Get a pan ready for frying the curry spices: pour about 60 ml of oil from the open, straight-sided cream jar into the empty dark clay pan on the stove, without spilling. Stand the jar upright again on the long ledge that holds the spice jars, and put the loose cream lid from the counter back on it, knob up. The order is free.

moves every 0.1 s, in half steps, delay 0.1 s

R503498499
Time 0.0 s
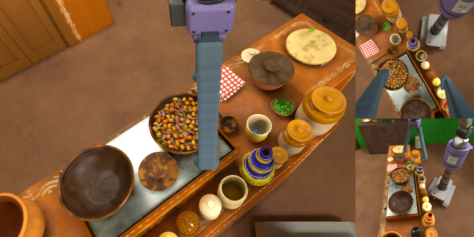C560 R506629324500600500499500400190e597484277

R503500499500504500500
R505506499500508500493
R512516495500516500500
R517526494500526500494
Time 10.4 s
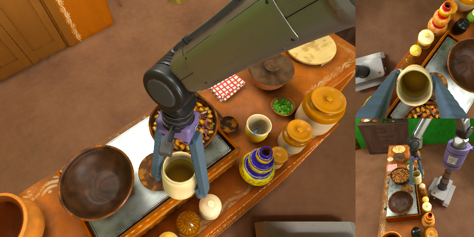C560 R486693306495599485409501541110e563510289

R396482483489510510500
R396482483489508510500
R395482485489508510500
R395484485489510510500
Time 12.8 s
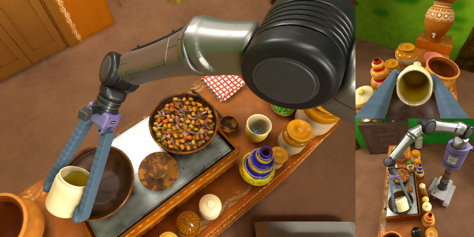C560 R404692293451561438422500563110e537567313

hold
R504490500503500499500
hold
hold
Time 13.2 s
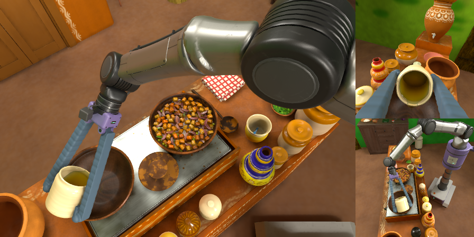C560 R404692293450561439422500563110e537567313

R504490500499500502500
R503490502496500502500
R503488502495500504500
R502488501495500504500
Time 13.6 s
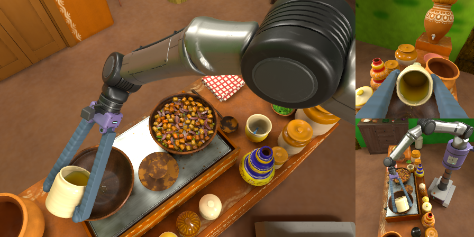C560 R404692293450559437422500563110e537568314

R503488499494500506500
R503488499494500506500
R504488500495500504500
R504490500496500502500
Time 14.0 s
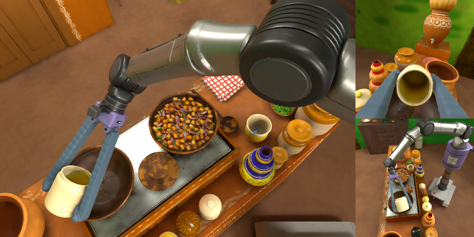C560 R404691293447554434422500563110e537571316

hold
hold
hold
hold
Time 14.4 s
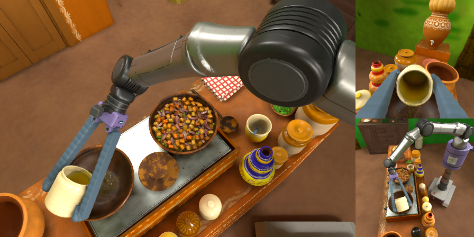C560 R404691293446552434422500563110e537572317

R504490500
hold
hold
hold
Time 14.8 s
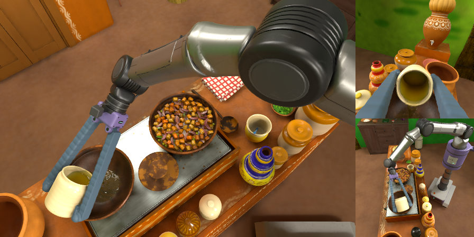C560 R404691292446552434422500563110e537572317

hold
hold
hold
hold
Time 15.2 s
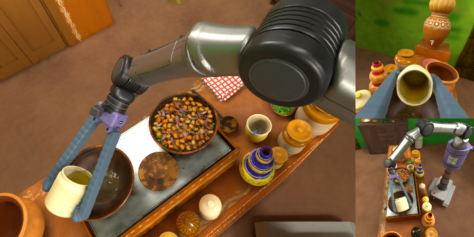C560 R404691292446552434422500563110e537572317

hold
hold
R504490500504500498500
R506492501507500495500
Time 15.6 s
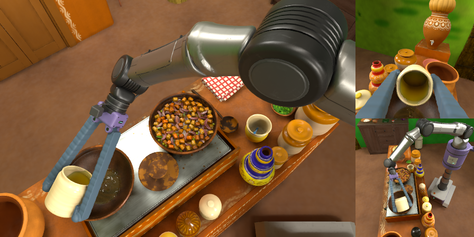C560 R404691292446552434422500563110e537572317

R506494501513500489500
R508496502519500483500
R507496504523500481500
R507494504525500482500
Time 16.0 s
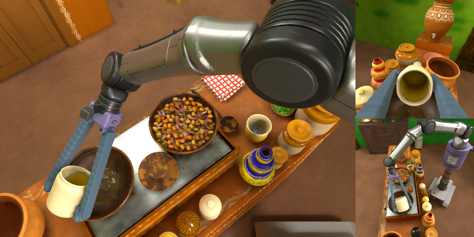C560 R405692293452563439422501563110e537567314

R516490505526498483500
R526484504527496481500
R539478504527496481500
R547472502526494480500
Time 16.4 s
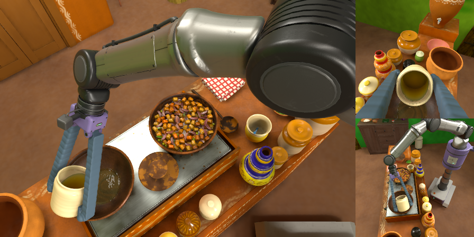C560 R408692294462579452421500561110e536559305

R551470504525492482500
R545472503522492483500
R533478503516496489500
R520484502510498494500
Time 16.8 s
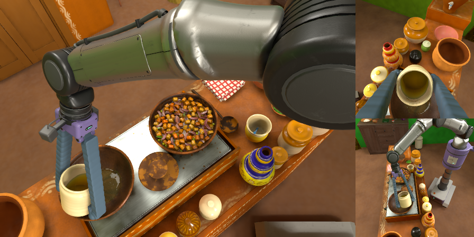C560 R417688294475590464418500558110e536549296

R512486503504498498500
hold
hold
hold
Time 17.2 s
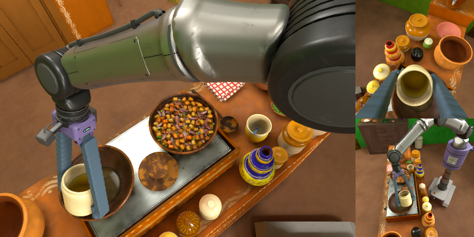C560 R419688294477591466418500557110e537547293

R512488503503500499500
R527490505504498498500
R549492508505496499500
R568494510506496497500
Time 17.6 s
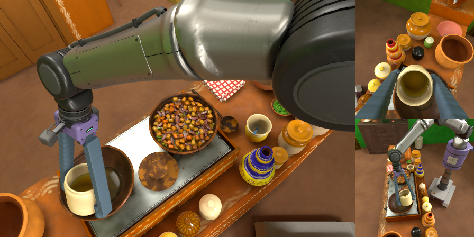C560 R422688295478592468417500556110e537545293

R589492515509494493500
R604496517511492493500
R608500517512490491500
R613498517511490490500
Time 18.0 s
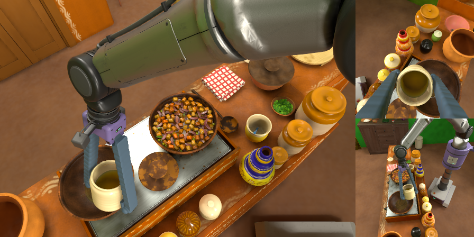C560 R441690298480594473415497553110e545532292

R611496516511490490500
R610498518511490490500
R610498518511492490500
R610498518511492490500
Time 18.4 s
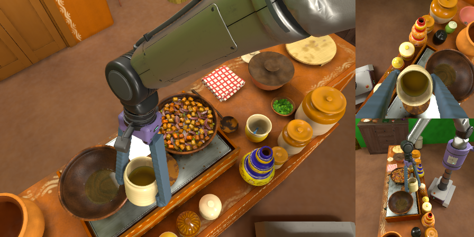C560 R464691302486597479412497547110e555520291

R610498518511490490500
R611496516511490490500
R611498516512492491500
R610498518512492491500
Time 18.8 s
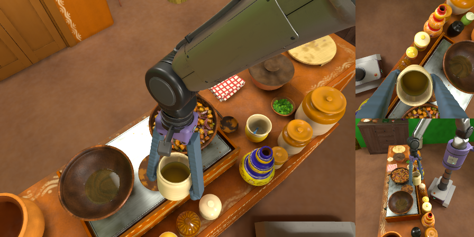C560 R488693306491599486409498541110e564510289

R610498518511490490500
R607500519511490490500
R602506516511492490500
R598510511510492492500
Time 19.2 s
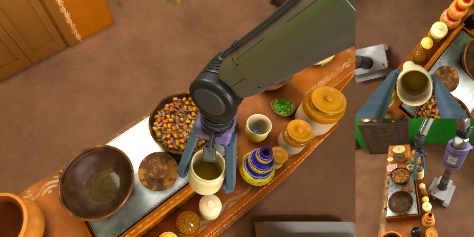C560 R510695310496600494406498535110e572502288

R587520507507492492500
R576528505506492494500
R561536503505494496500
R548540501503494495500
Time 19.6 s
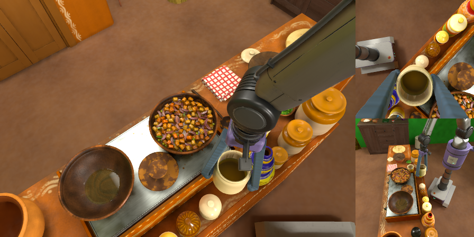C560 R528701311498600499404499530110e576499288

R532544500
R516548500
R504548500
R503550499502500501500
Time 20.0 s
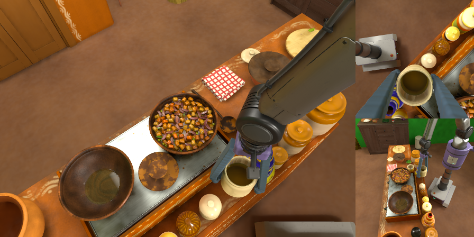C560 R534713311501600500404501528110e570505292

R501550498
R501552498
R503554499
R502558501
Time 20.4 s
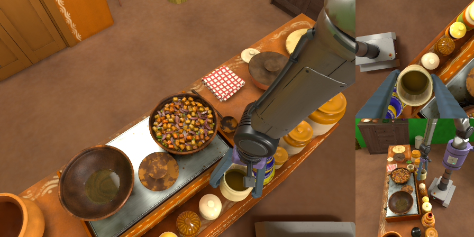C560 R534727311500600500404500527110e561515296

R502558501
R503558499
R503558499
R503556499
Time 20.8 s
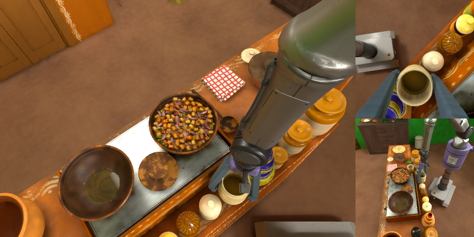C560 R533742311500600500404500528110e553527301

R503550499
R502540501
R502526501
R503516499
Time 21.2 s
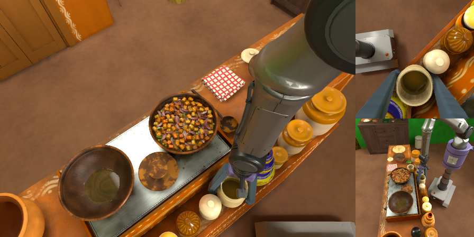C560 R533754311500600500404500528110e546539304

R503508499
R503510499500500500510
R503504499500500500509
hold
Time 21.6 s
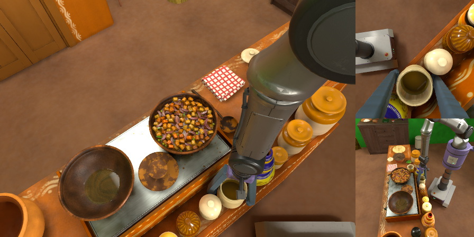C560 R534758311500600500404500528120e544544306

hold
R500498500
hold
hold
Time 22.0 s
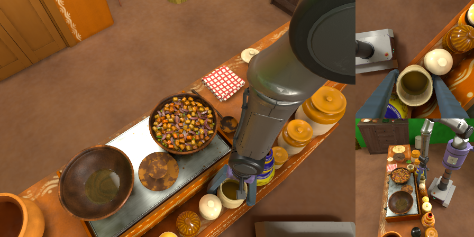C560 R534758311500600500404500528119e544544306

hold
R502486501
R503474499
R503454499
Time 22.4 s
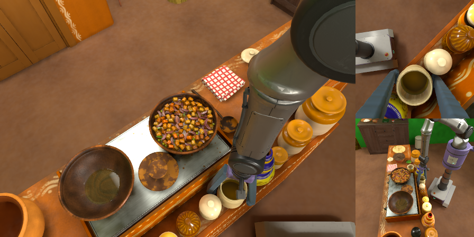C560 R533756311500600500404500528119e544543305

R503440499
R501430498
R503426499
R503418499
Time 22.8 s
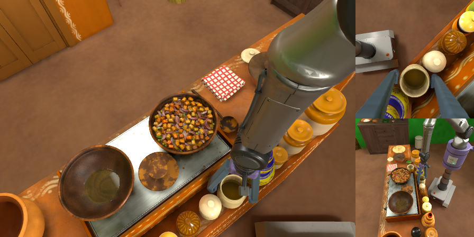C560 R533744311500600500404500528119e549532302

R502408501498500499495
R502396501
R503390499498500499476
R503386499
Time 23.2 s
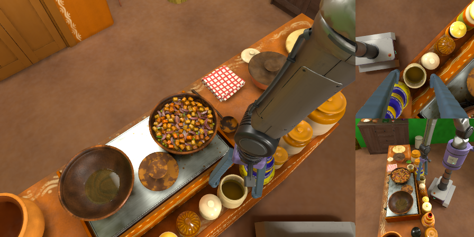C560 R534723311500600500404500528109e561516297

R503388502500500500473
R504400516501498498500
R510418534499496497489
R515446562499492497500
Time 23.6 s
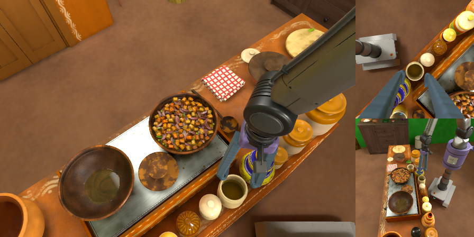C560 R534701313499600501404499526067e577499289

R520468588501490498495
R525482603503488499500
R527488608504486500495
R529492609505486499500
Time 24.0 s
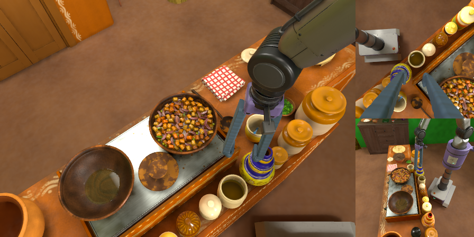C560 R539695332499600500402499519054e585496296

R528494611505488499497
R527500608505488499500
R527504608505488499500
R527508608505488499500
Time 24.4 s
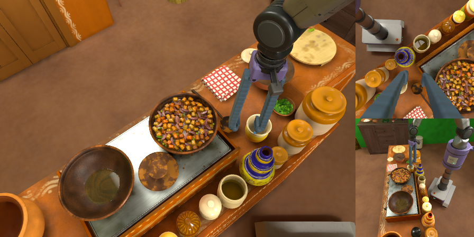C560 R544694356499600501400499509050e590500309

R529512609507488500500
R529516609507490500500
R530518608505490499497
R528520607504490500500
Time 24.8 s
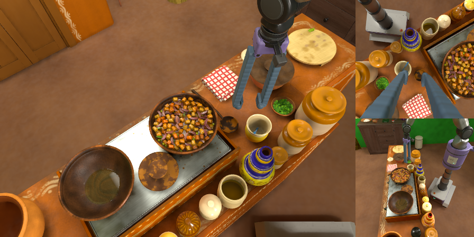C560 R550698380499600503400499501050e594506322

R527520608506490501500
R530518608507488500500
R528516607507488500500
R527520608507490500500
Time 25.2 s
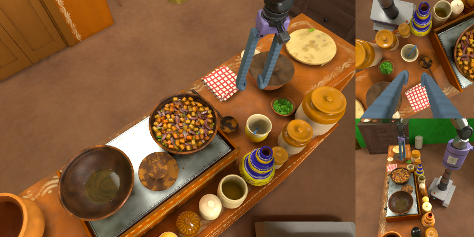C560 R556702403499600504400499492047e597515336

R529520609506490501500
R528518607504490500500
R527518608507490500500
R527520608507490500500
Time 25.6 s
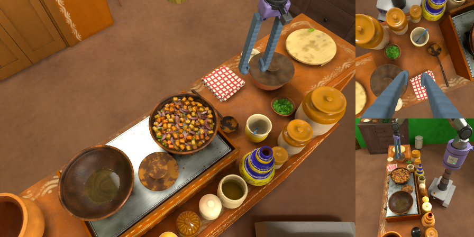C560 R562707426498600505401499485047e601526349

R528518607506490501500
R529518609506490501500
R529520609506490501497
R525520607506488501500
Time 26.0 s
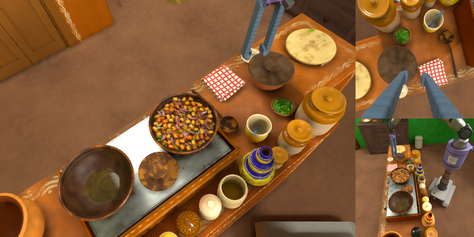C560 R568711450497600506403499477047e605540361

R527520608507490500500
R527526604507490500500
R524534598506492501500
R518550585506494501500
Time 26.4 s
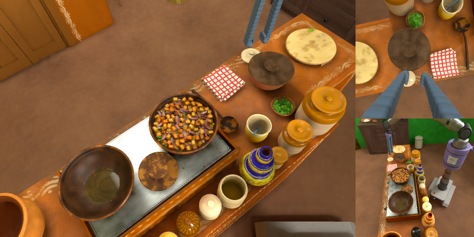C560 R574717472497600507405500469044e609559372

R517562570506496501500
R510568550
R508564535504498500500
R506548522
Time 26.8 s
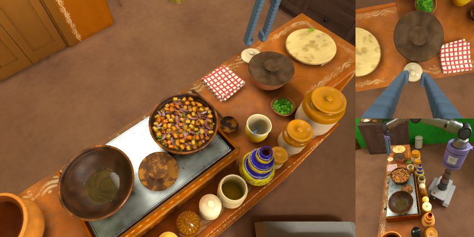C560 R577730485497600508406499467044e612583380

R502530513504500500500
R501510505
R501500503
hold
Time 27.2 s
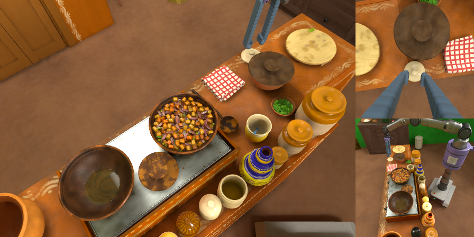C560 R577736488497600509406500466044e612591382

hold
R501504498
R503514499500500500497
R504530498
